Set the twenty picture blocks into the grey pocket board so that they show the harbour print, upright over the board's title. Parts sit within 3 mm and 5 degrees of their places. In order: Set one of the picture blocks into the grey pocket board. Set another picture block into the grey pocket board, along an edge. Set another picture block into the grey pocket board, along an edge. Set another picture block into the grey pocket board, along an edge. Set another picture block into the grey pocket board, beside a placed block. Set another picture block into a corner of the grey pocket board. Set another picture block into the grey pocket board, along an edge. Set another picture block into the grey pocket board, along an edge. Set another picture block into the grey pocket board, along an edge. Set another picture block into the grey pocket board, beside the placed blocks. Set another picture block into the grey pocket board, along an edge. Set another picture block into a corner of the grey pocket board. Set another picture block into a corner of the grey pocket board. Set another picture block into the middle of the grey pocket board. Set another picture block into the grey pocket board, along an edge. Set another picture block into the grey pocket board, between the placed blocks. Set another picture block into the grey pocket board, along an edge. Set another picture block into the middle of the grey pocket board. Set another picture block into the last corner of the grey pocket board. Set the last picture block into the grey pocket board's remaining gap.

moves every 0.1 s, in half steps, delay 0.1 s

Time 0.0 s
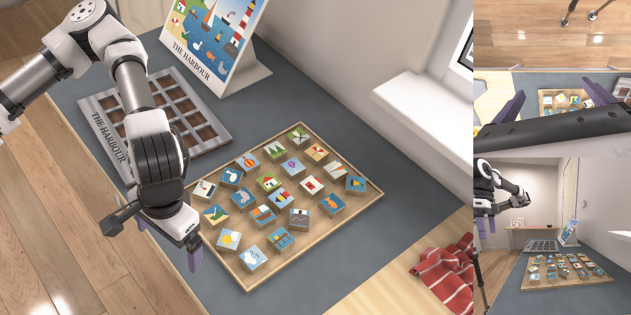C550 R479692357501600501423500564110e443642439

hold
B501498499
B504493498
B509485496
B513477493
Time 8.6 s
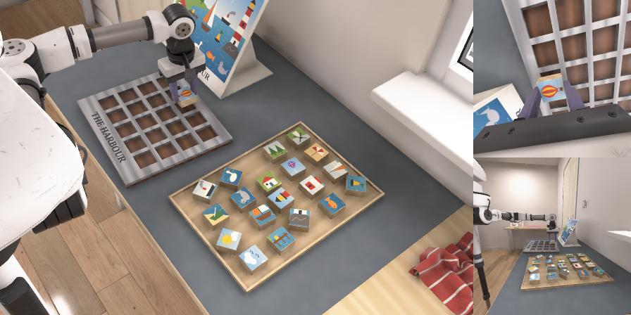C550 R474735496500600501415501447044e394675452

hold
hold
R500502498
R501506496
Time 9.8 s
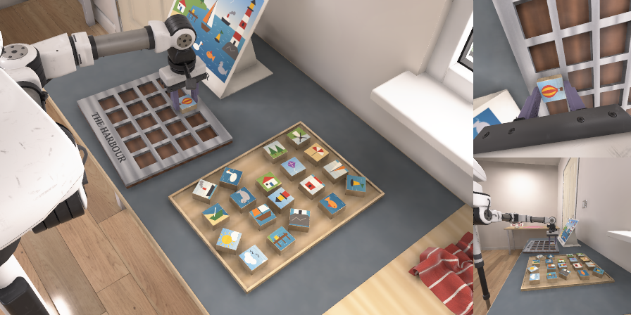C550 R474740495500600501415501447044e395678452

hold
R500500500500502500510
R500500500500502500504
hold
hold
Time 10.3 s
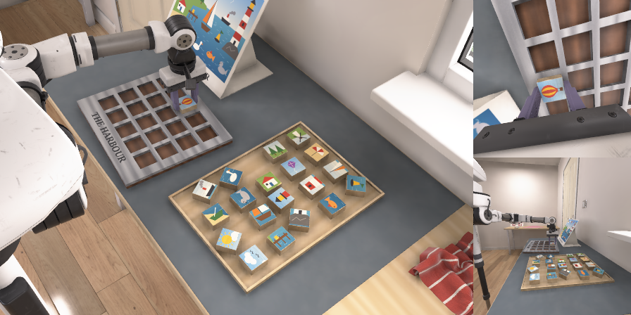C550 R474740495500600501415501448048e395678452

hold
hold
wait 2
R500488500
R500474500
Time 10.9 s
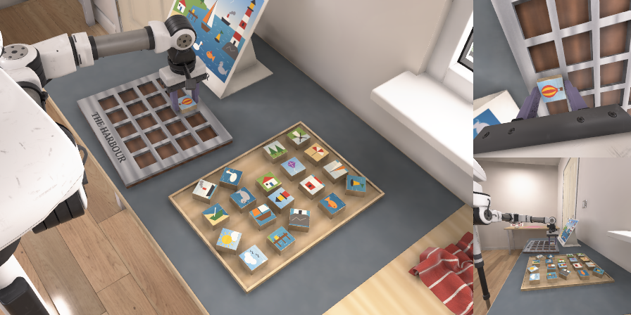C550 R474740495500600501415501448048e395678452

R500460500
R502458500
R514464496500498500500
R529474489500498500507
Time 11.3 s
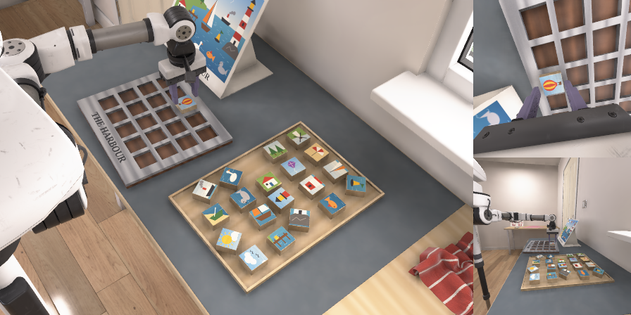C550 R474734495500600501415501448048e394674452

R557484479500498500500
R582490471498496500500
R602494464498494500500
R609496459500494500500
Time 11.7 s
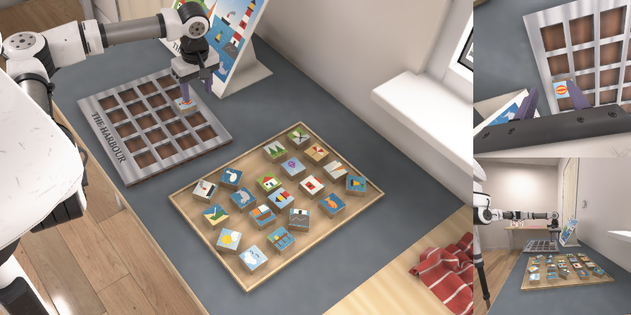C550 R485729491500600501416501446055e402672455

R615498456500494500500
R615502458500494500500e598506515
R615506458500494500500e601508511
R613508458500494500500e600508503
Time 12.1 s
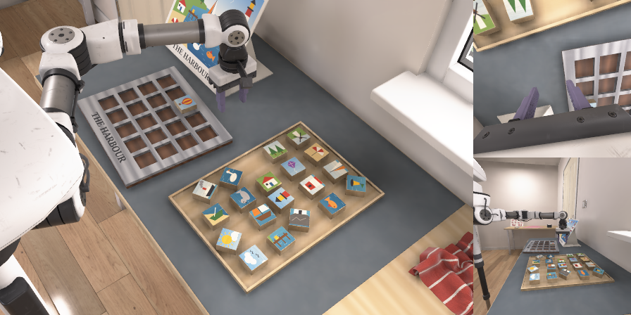C550 R509729483500600500418500442055e421672459

R613510458500494500500
R613514458500494500500
R607516461502494500500
R594518465502496500500
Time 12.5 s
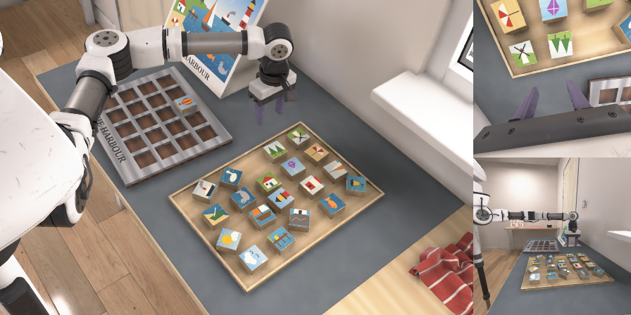C550 R532731474500600500421500439055e443673458

R569524475
R544526485500498498500
R519518495
R506506497
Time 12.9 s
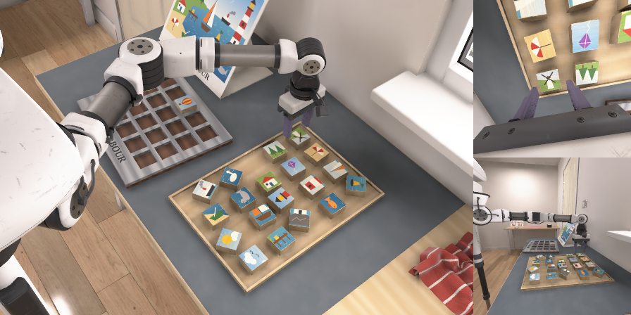C550 R548736468500600500423500437055e458675455

hold
hold
R500508500
R502516500
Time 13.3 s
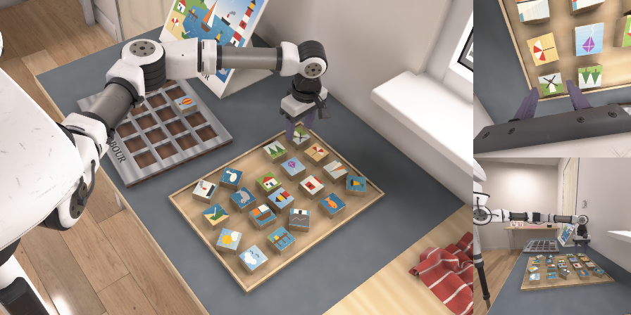C550 R549736468500600500423500437055e459676455

R502526500
R502530500
R500520500
R500508500
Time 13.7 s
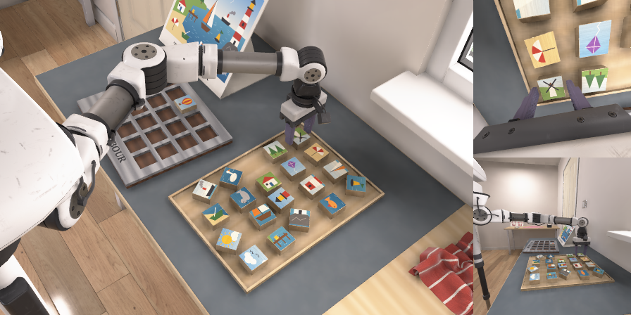C550 R549741468500600500423500437055e459678454

R500500500
R500500500500498500479
hold
hold
hold
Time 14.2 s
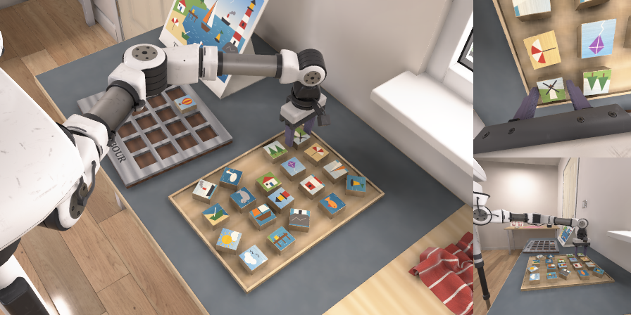C550 R549742468500600500423500436052e459678454

hold
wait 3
R500486500
R500472500
R500456500
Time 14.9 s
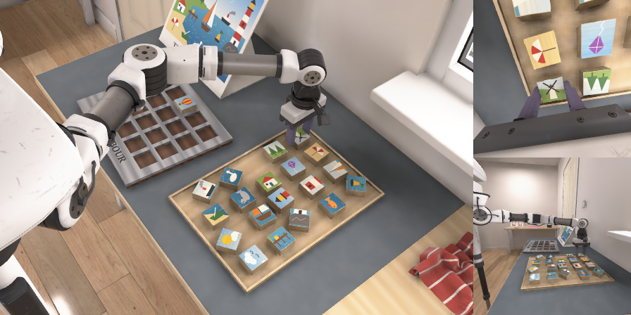C550 R549741468500600500423500436044e459678454

R498450502
R487458508500496500500
R470472513500488500500
R441482525500476500500
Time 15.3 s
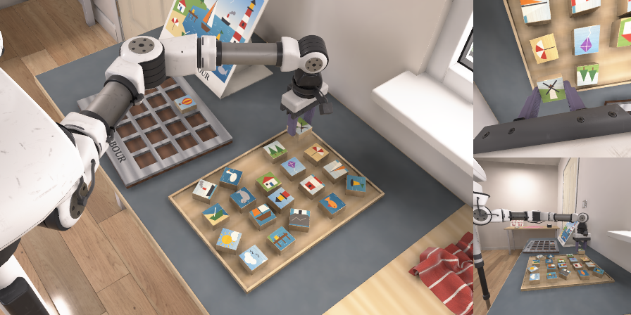C550 R548732468500600501424501435044e458673455

R415484538500466500500
R394488547500456500500e402500519
R384490550498452500500
R380492551498452500500
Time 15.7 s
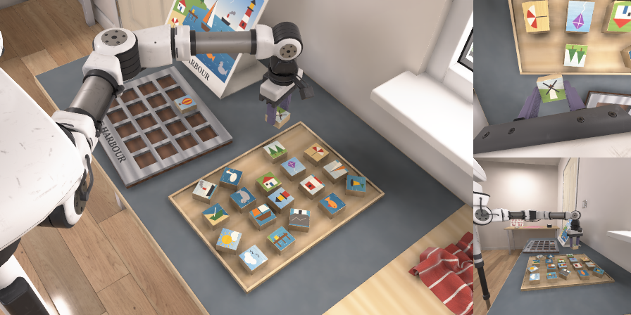C550 R532729475501600501441501420044e442672459

R380494551500452500500
R380496551500452502500
R380498551500452502500
R381498553500452500500
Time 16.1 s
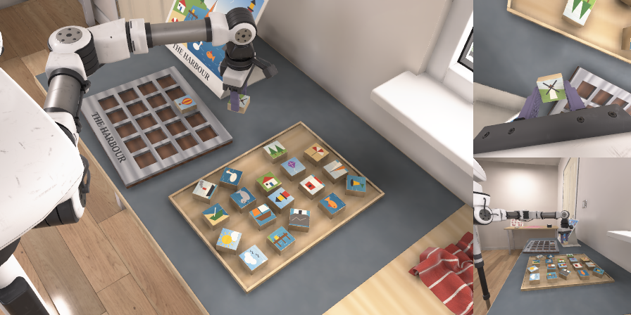C550 R507728486500600501472501404044e420671459

R381500553500452500500
R382502551498452500500
R382504551500452500500e425510475
R381506553500452500500
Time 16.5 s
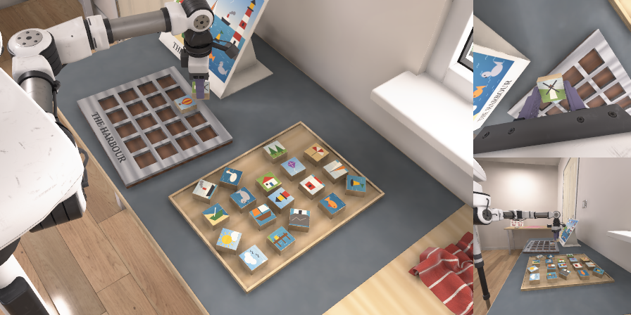C550 R482728497500600501506501400044e401671455

R380508551500452500500
R388510548500454500500
R402512544500460500500
R428516532500472500500
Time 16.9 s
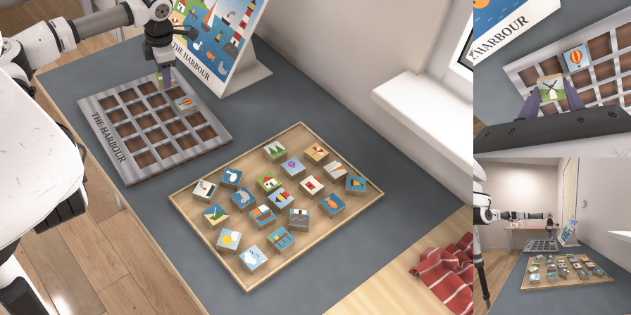C550 R457729507501600501540501408044e388673449

R454520519500482502500
R479530509
R494536503
R500526500500500500500
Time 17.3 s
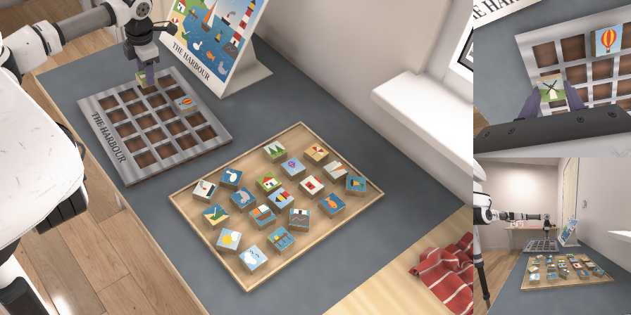C550 R446733512500600501553501415044e384675446

R502510500
hold
R500500500
hold
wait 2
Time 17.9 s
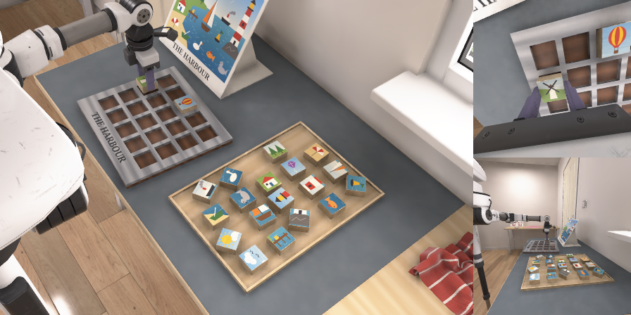C550 R446737512500600501553501415044e384676446

R498498500
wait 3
R502502500
R502504500
R502508500
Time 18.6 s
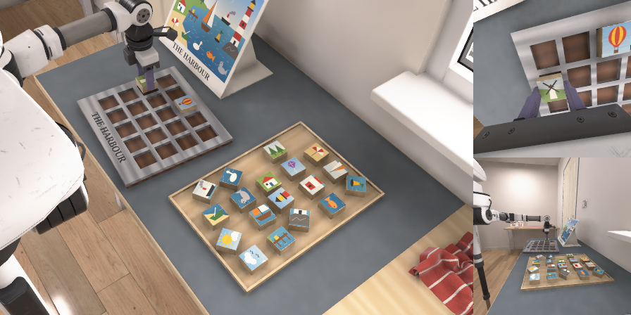C550 R446737512500600501553501415044e384676446

R500510500
R500512500
R500512500
R500512500
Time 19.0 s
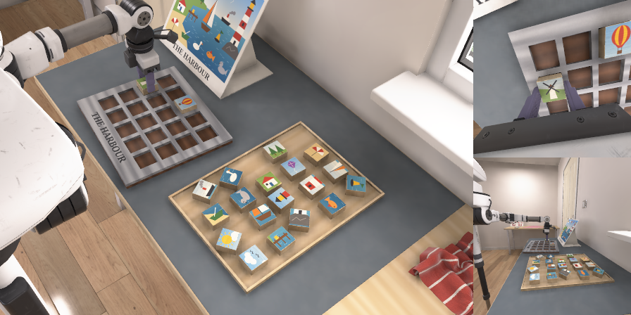C550 R446739512500600501553501415044e384677446

R502508500
hold
R500500500
hold
R500500500500500500510
R500500500500500500504
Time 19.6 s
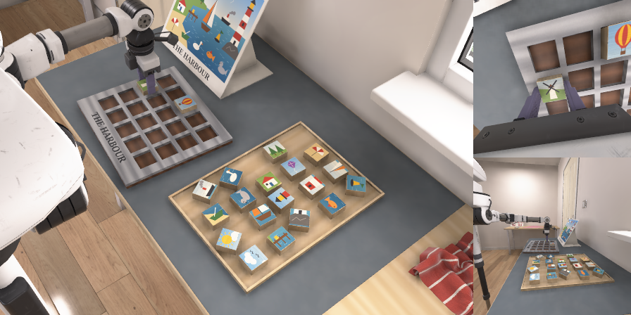C550 R447741512500600501553501415044e384678447

hold
hold
hold
hold
hold
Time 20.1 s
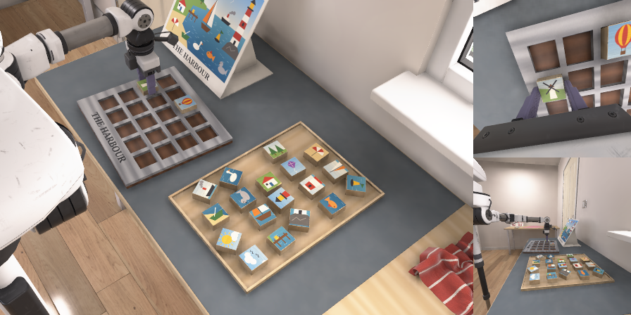C550 R447741512500600501553501415048e384678447

hold
R500488500
R500474500
R500460500
R502456500
R511462492
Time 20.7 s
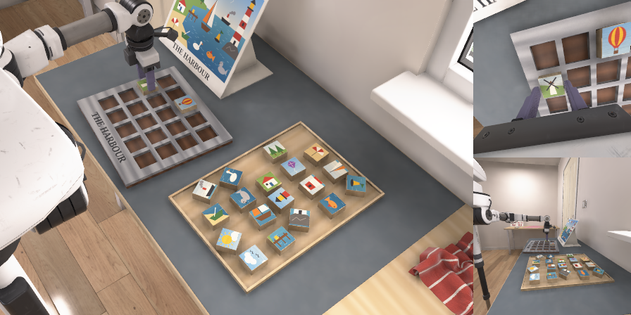C550 R447736512500600501553501415048e384676446

R529474481500500500507
R557484463500498500500
R583490447
R603492433e533500519
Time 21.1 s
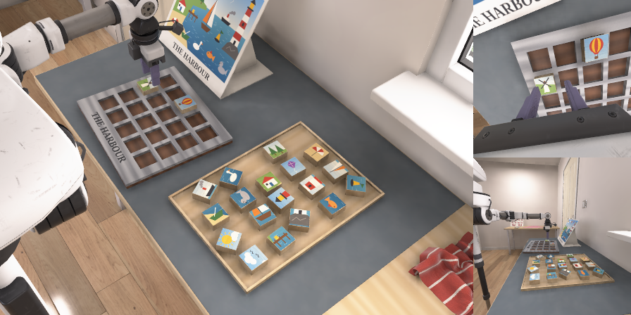C550 R453730508500600501554501416048e385672447

R612494428e546502523
R616498423498498500500e559504527
R616500423
R616502425
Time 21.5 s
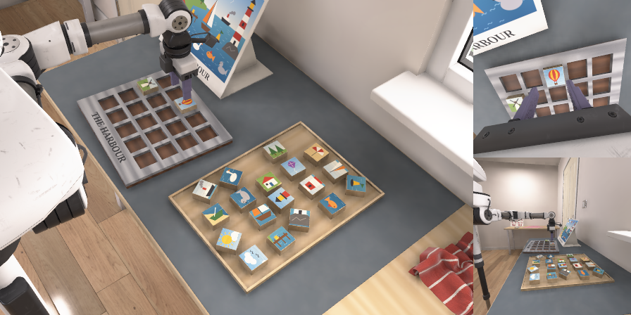C550 R475729494500600501555501416055e395672452

R616502425500498498500
R616506423
R614508424500498500500
R614510425
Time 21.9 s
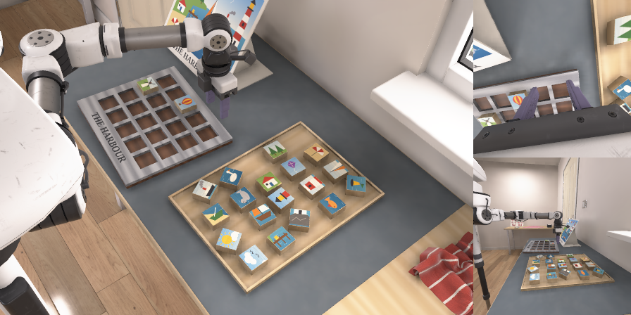C550 R499729478500600501556501417055e411672457

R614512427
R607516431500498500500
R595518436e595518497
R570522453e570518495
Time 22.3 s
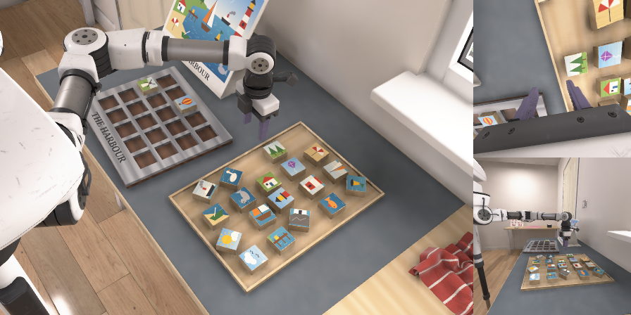C550 R523732463499600501556501417055e432673459

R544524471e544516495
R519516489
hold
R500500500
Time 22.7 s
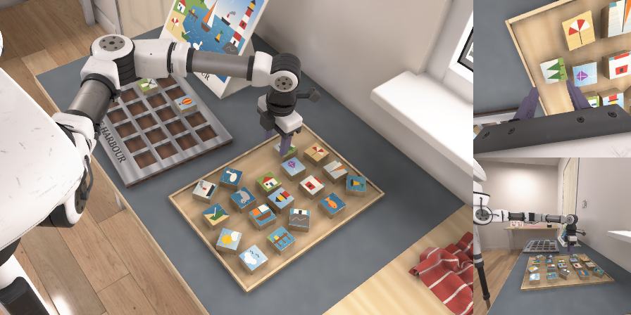C550 R533736456499600501557501418055e443676458

hold
R502496498
R510480486500498500500
R524464470500496500500
R546466442500494500500
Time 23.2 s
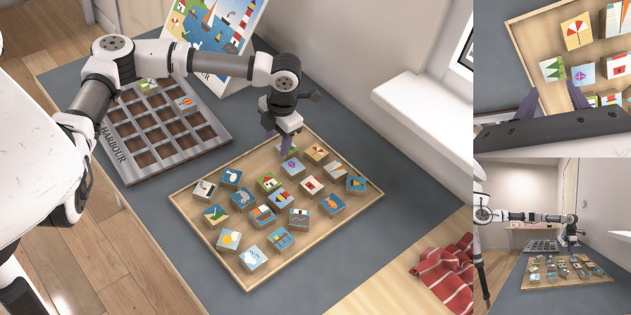C550 R534735455500600501557501418055e444675458

R564480419500492500500
R574496405500492500500
R571510408500492500500
R554528429500494500500
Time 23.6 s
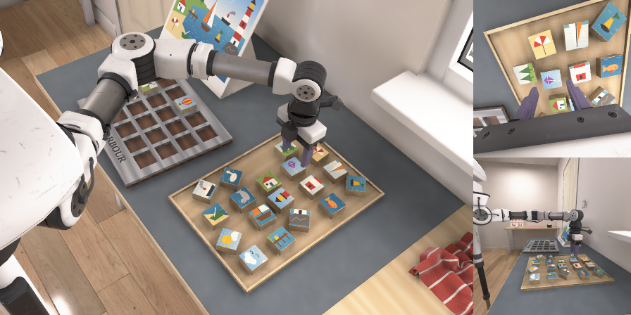C550 R546730440500600501561501421055e457673455

R533540454500496500500
R515530479
hold
R500500500
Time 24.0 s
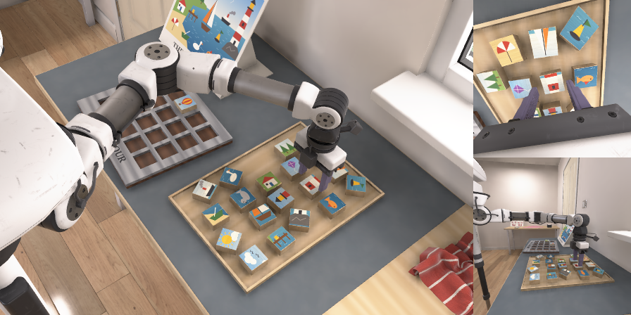C550 R554736429500600501564501423055e467675452

R500500500
hold
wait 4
R502510502
R502518502500498500500
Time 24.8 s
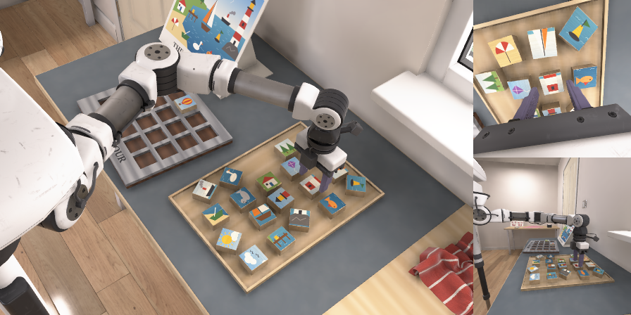C550 R554736429500600501564501423055e467675452

R502528502
R500530500
R500522498
R500508500
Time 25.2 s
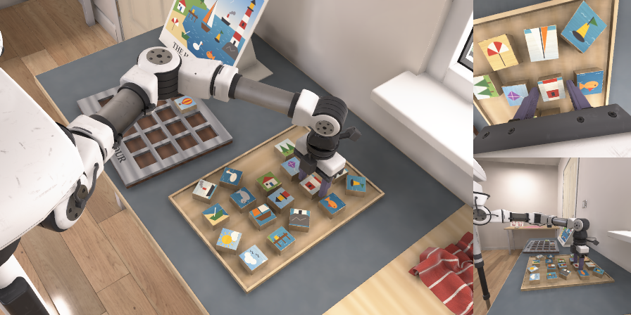C550 R554742429500600501565501424055e467678451

hold
R500500500500500500479
hold
hold
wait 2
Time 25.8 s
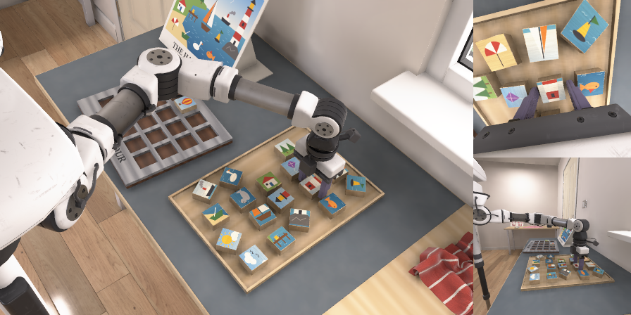C550 R554742429500600501565501424050e467678451

hold
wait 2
R500486500
R500470500
R500456502
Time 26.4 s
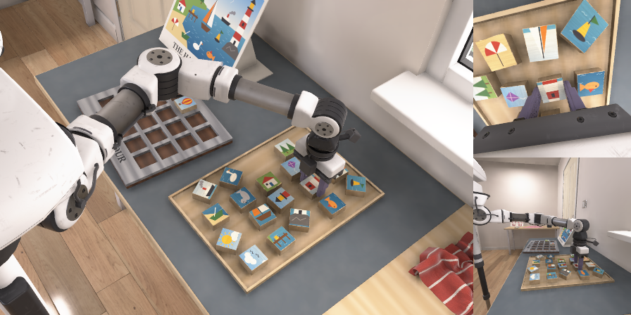C550 R554741429500600501564501424044e467678451

R498450502500502500500
R492460503500510500500
R481474509498522500500
R464484516498542500500
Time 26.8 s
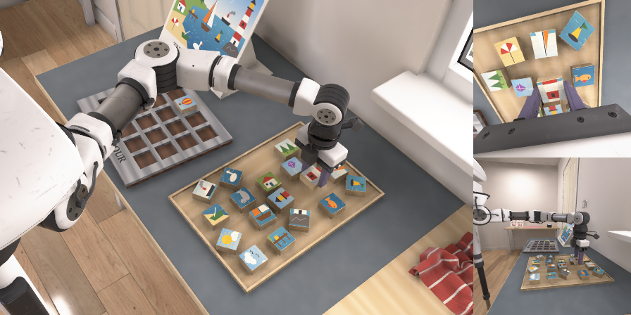C550 R554732429500600501562501422044e466673452

R449488522500564500500e449498520
R436490528500578500500e437500522
R430490531500586500500e428500521
R428492533500588500500e426500518
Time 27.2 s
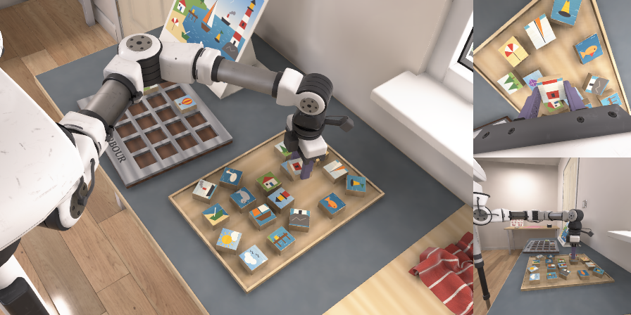C550 R544730434500600501525501403044e456672456

R428494532500588502500
R428496532498590502500
R428494532498590500500
R428496532500590500500
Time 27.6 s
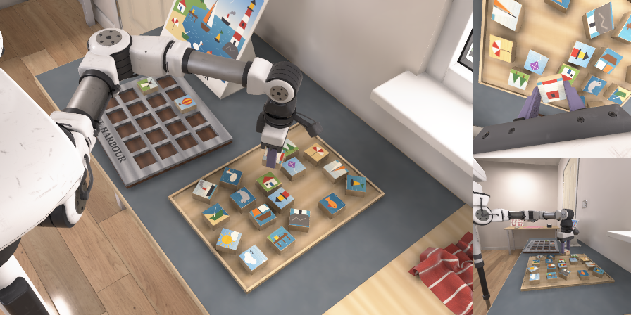C550 R529728440500600501463501407044e440672459

R428498532500588500500
R428500532500588500500
R428500532500590500500e424506496
R428502532500590502500e426506491
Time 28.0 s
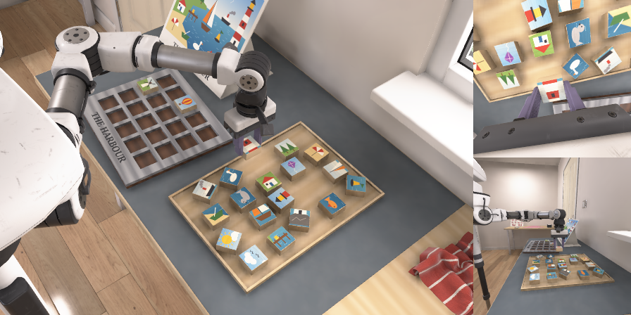C550 R514728447500600501415501448044e424672459

R428504532500590502500e427506487
R428504532500590500500e425508483
R426504534500590500500
R426506534500588500500
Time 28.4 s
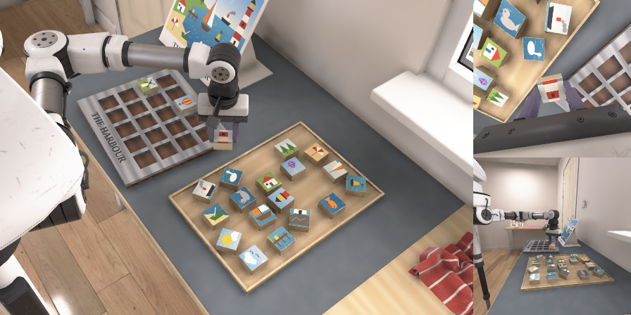C550 R499729454500600501400500510044e408673457

R428508532500588502500
R434508529500584500500
R441508525500576500500
R456512519500556500500
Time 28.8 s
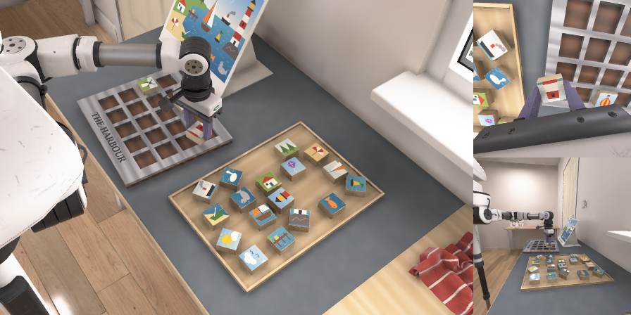C550 R484730460500600500425500566044e394674452

R472518513502534500500
R487530506500516500500e489518494
R496536503e498522498
R500526500e502520500
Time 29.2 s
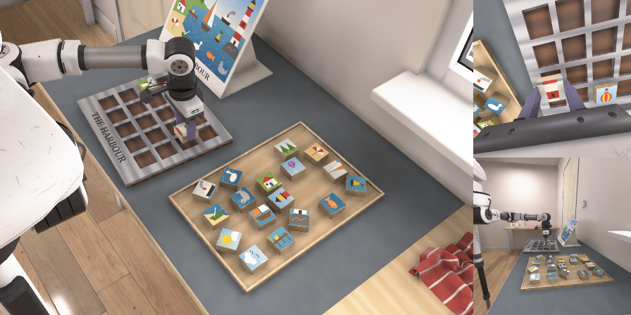C550 R477734463500600500447500585044e388675449

hold
R500500500502500500500
hold
hold
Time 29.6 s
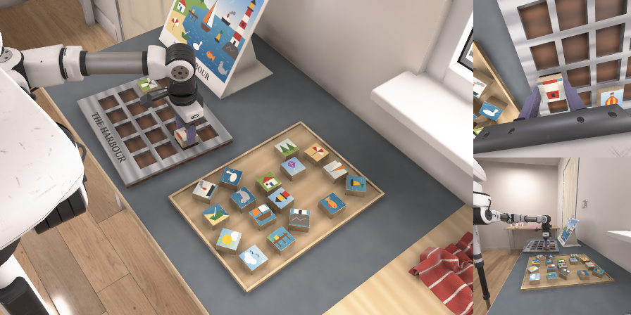C550 R477737463500600500447500585044e388678448

R500500500
R500504500
R500506500
R500510500
